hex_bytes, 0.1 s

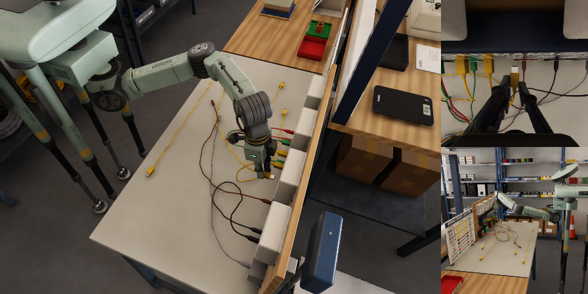R 124 691 442, 19 98 -8, -40 0 -92, 16. Base. Camera 1664, 0 79 61, 100 0 0

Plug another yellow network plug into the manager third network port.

8107FF80A800800800FFF800800800
